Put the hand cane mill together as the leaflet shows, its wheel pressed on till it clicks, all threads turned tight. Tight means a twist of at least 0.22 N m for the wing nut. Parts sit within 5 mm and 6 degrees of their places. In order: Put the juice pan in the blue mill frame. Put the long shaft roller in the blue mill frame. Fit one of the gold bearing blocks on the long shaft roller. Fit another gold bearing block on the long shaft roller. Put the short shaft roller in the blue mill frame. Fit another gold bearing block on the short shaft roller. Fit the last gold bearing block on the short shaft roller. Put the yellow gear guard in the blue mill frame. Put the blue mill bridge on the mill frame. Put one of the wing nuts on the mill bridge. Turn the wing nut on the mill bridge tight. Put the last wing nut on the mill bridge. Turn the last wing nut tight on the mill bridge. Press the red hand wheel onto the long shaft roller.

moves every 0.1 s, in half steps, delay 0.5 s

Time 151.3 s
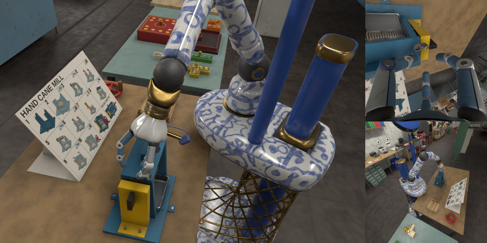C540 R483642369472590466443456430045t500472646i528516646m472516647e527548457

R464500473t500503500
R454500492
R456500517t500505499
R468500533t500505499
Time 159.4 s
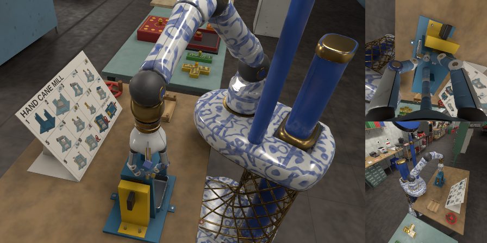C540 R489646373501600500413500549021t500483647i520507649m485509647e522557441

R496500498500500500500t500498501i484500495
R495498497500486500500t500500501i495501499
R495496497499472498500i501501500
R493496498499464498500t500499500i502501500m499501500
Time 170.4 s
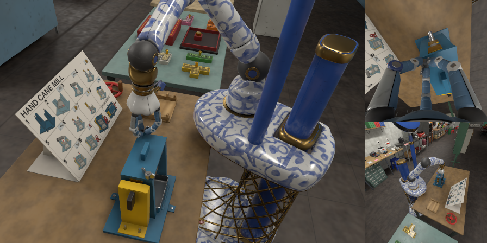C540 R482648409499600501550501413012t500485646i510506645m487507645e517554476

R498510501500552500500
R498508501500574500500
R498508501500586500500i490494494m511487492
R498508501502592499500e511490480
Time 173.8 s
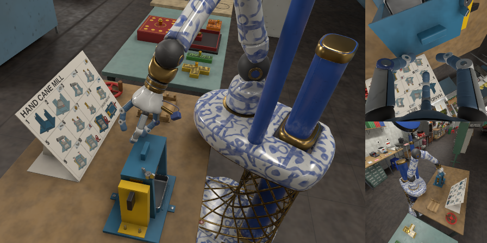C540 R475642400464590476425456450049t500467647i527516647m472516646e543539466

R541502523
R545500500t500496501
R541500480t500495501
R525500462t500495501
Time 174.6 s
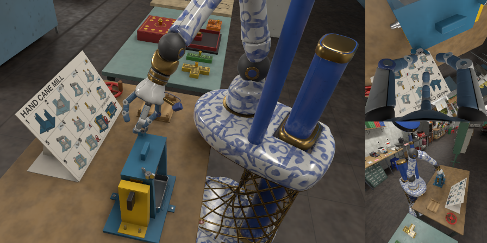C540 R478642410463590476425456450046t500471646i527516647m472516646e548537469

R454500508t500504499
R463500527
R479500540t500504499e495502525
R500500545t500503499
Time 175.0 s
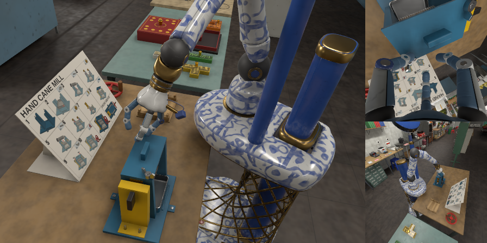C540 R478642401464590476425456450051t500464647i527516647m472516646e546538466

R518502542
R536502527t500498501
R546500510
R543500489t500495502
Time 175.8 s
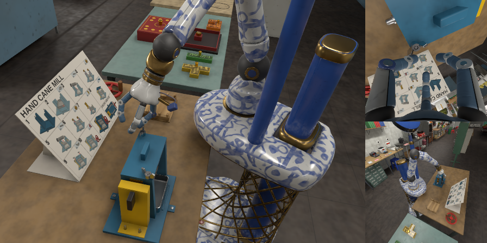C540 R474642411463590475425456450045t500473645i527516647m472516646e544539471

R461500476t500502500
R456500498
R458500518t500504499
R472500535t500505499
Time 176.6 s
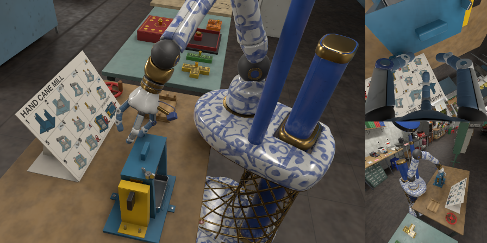C540 R472643401464590476425456450050t500464648i528516647m472516646e540541467

R546502498t500496501
R538502477t500495501
R525500462t500494501
R506500455t500495501
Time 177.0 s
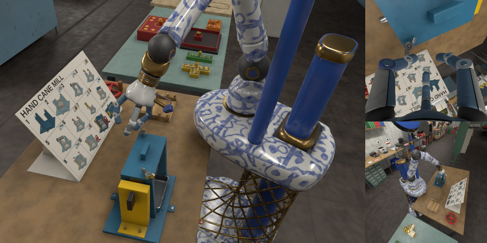C540 R471643409464590475425456450045t500472646i528516647m472516646e541540470

R485500455
R465502469
R455502488t500502499
R457500511t500504499
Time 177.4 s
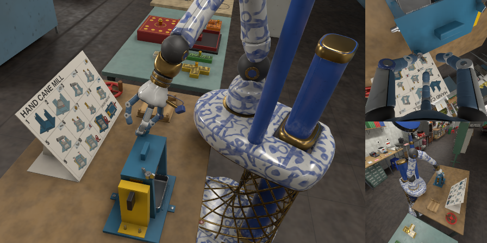C540 R479643408463590476425456450047t500469646i528516647m472516646e548538469

R464498529t500505499
R481498543
R501500547t500503499
R521502540
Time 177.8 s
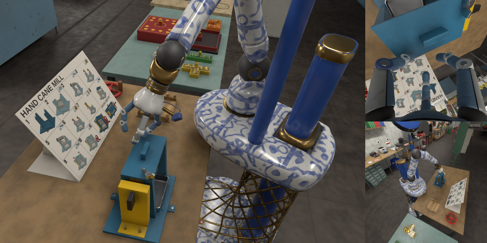C540 R475643400464590476425457450051t500464648i528516647m472516646e542540466

R535500528500496500500t500498501
R527498513502480499500t500496501e511496528
R513496502503460497500t500495502
R503494497506438492500t500495502
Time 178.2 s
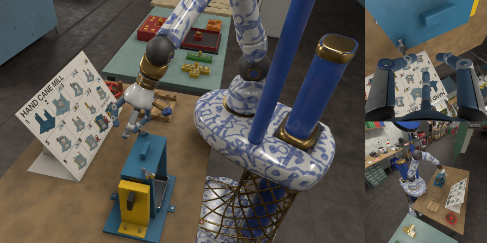C540 R469643406464590475425456450046t500470646i528516647m472516646e539541469

R502492493512424490500
R501494492519416489500t500499500
R504500489526416488500t500501499
R507508486535424491500
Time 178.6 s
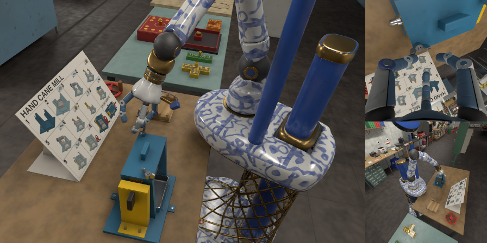C540 R475643411467590473431457442046t500471646i528516647m472516646e544539473

R511514488539438496500
R511516491536456498500
R506516495528474502500
R503510497517488501500
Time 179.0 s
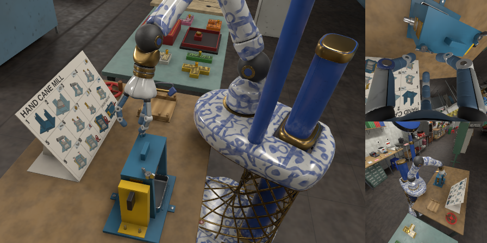C540 R476642409490595471471470409049t500467647i528516647m472516646e529547486

R502504499
R500500500501500502500
hold
Rt500510500i491495500m508495500
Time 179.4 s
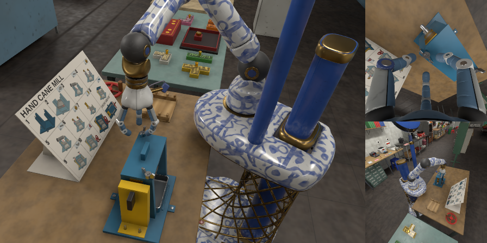C540 R478645408501600495511495401048t500468646i528516647m472516646e517555479

Rt500515500i487493500m512493500
Rt500513500m512493500
hold
hold
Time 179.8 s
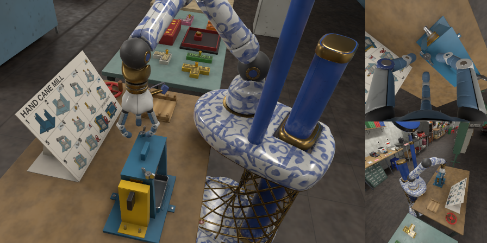C540 R478646408500600500514500401048t500468646i528516647m472516646e515556475

Ri498499500
Ri497498499
hold
Ri496497498
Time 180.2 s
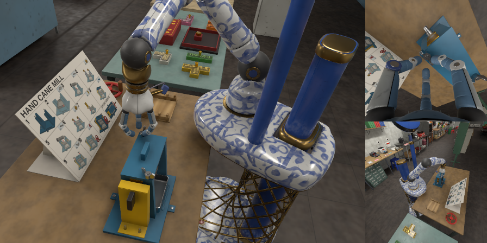C540 R478646408500600500514500401022t500482646i517510647m483510647e515556475

hold
Ri496497498
Ri495498498
hold
R498500501500506500500
R498504501500530500500
R497508503500560500500i496499497e508494491
R497508505500584500500i496500498e512488487
R497504508502598499500e521482482
R498500510503604500500i497502500e525480481
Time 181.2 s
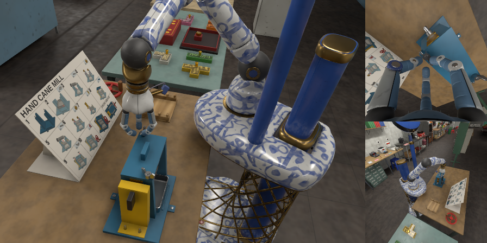C540 R479646408500600500514500401018t500483646i515508647m485508646e515556475

R501500510501606502500i498503501
R502500509501606502500i499503502
R505500509502606499500i499502502
R505500506500604500500t500499501
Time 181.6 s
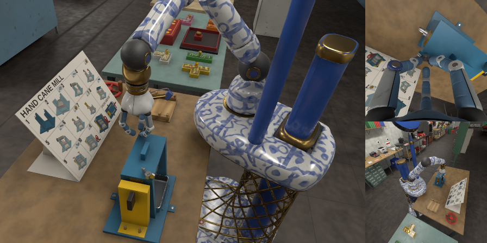C540 R478647408501600500475500403018t500483646i514508645m485508646e517554473

R508500503501604502500i497498499
R510500502503604500500i496496497
R510500499502604499500i495494495
R510500496500604500500t500498500i494494494
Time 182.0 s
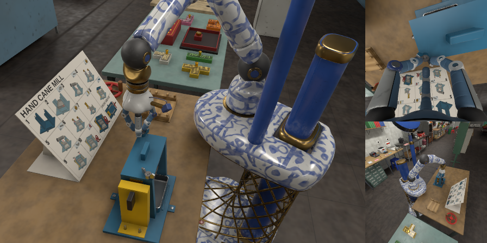C540 R478647410500600500414501449019t500483646i515510647m485508646e523550468

R510500494501604502500e517492486
R508500491501592502500
R503500492501576502500i491501499
R499500490500546500500t500495502i484502498
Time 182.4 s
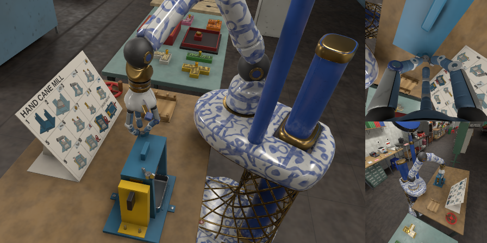C540 R480647412501600500403500525019t500483647i516510648m485508646e528546464

R495498491500518500500t500493503i479505497
Rt500490504i475506495
Rt500488504
R495500494500500500500t500490503i484501496
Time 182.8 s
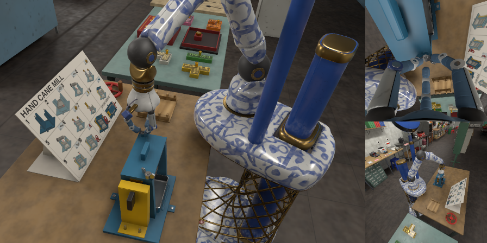C540 R482647412501600500445500583021t500485646i522508647m485508646e532544461

R495500494499486498500t500497501i495501499
R493498495497470500500t500500499i502500500
R493498495497462500500t500499500i503500500m499501500
R495494497500462500500t500498500i505500500m498501500
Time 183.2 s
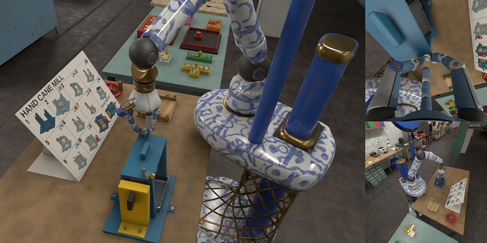C540 R483647412501600501462500592021t500485646i522509649m485508646e533544460

R495480497500476500500t500496500i504501500m497502500
R494464502t500492500i505503499m494503500
R486458523t500485500i505506498m490506500
R476464552498500501500t500483501i507508498m487508500
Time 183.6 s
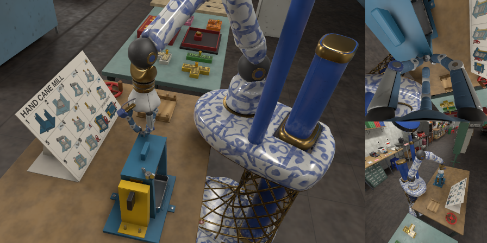C540 R482647412501600500452500588020t500485646i520509649m485508646e533544460

R463472585497502505500t500483501i510509498m485509500
R454480609496504511500t500483501i513509499m484510500
R455484622496504514500t500483500i514509499m483510500
R457486625497504518500t500482500i515510500m483510500
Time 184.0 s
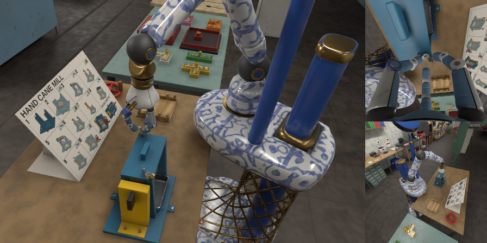C540 R481643412500600500437500578028t500481646i525510649m482510646e533544461

R466490622498506531500t500482500i516510500m483509500
R474492623498508544500t500482500i516510500m484509500
R478490625504508547500t500482500i516509500m484509500
R477490626508508543500t500482499i516509499m484509499
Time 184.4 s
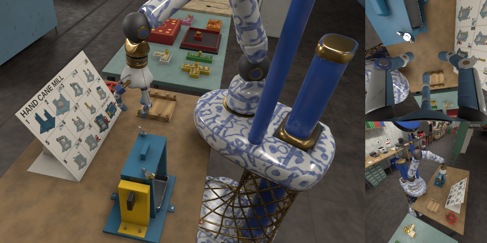C540 R473636428496600498439499579063t500460647i535519647m466519647e539541467

R474492629513510539500t500486499i513507499m488507499
R474492631516512534500
R474492629517512522500t500497500i503502500m497502500
R471492628516512512500
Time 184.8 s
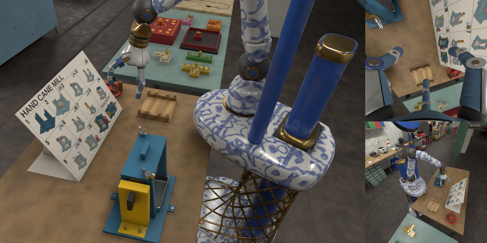C540 R465634455474597496443488582108t500438647i553531647m446531647e552537472

R471492631514510501500
R471490631510510494500
R468492628504512480500
R467496624498512470500
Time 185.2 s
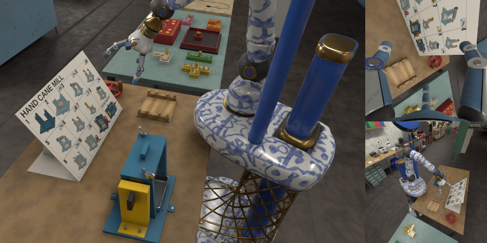C540 R459632483448585506456467583142t500419646i571540646m430540646e559535472

R460512609488510462500
R454536593483510459500
R446572560483508462500
R440600526482506468500
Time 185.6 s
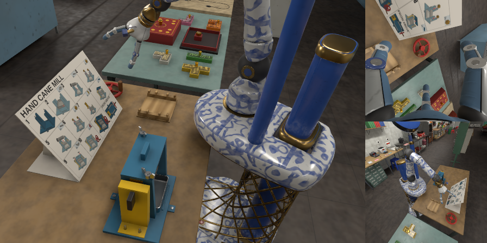C540 R452630511447583518463458583142t500418646i571541647m429541646e553537480

R441612499485506473500e395620546
R446614486487506476500
R453604482491504484500
R459590483496504490500
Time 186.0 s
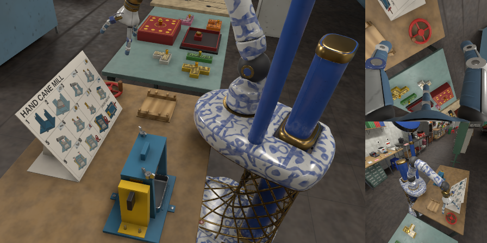C540 R445633535472595514460475588142t500418646i571541647m429541646e533548496

R467574486499502496500
R477560491499502498500
R489542496
R497526500
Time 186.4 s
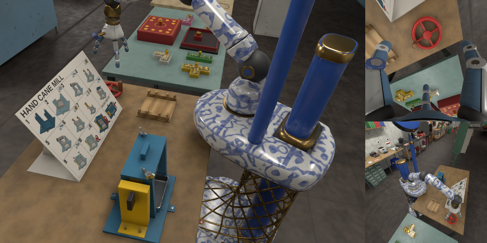C540 R433656536495600503461496592142t500418646i571541647m429541646e509574506

R500510500
hold
hold
hold
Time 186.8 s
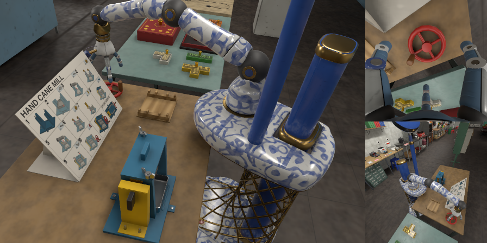C540 R426673533501600500463500593142t500418646i571541647m429541646e499592506

R500514500500498500500
R500530500
R500544500500498500500
R502550499
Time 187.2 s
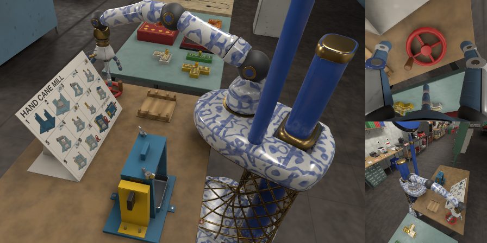C540 R425677533501600500463500593142t500418646i571541647m429541646e499594506

R502552499
R500552500
R500544500
R500536500
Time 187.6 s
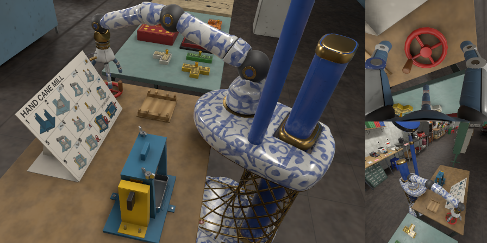C540 R425681533501600500462500592142t500418646i571541647m429541646e498596506

R502526499
R500518500
R500510500
hold
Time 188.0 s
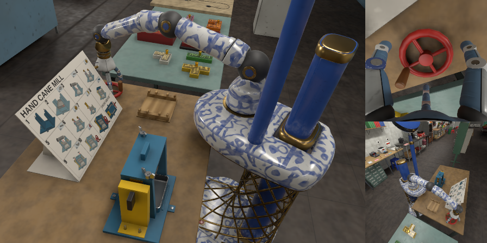C540 R425692533501600500461500592142t500418646i571541647m429541646e497602507

hold
hold
Rt500506500i495497500m505497500
Rt500512500i490494500m510494500
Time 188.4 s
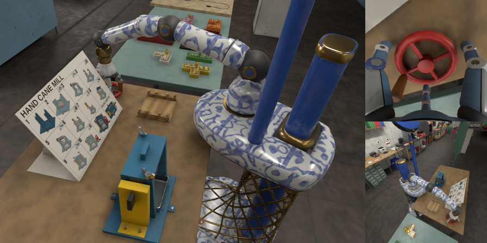C540 R425697533501600500461500592142t500418646i571541647m429541646e496606507

Rt500506502i494496503m507496503
Rt500518503i477487504m523486504
Rt500534502i456475500m544474500
Rt500545499i443467492m558467492
Rm557467492
hold
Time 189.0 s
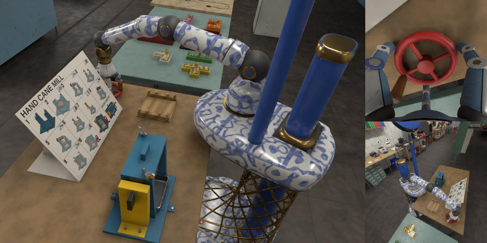C540 R425697533501600500461500592133t500426647i564537647m435537647e496606507

hold
hold
R500484500
R500464500
R504442502
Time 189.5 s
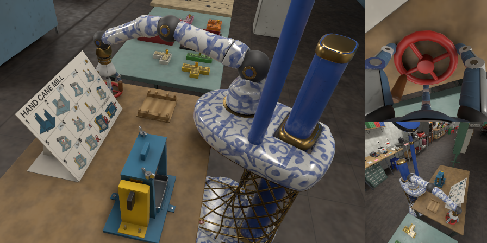C540 R425697533501600500461500592128t500428648i562536649m437536648e496606507

R514426504496500501500
R529418509490504501500
R542418514486506502500
R550422509483506502500
R555428500483506502500
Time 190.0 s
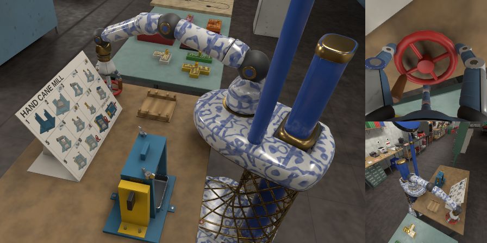C540 R425693533501600500461500592128t500428648i562535649m437536648e496604507

R558444479480508501500
R558462457474510501500
R552480444469512501500
R547496438463514500500e543476529
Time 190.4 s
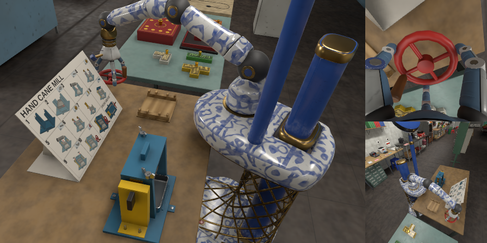C540 R432677535499600493464507593128t500428648i562535649m437536648e502590510

R546506431463514500500
R545508427466512500500
R547508422469510501500i445468492m556466492
R545508424469508498500
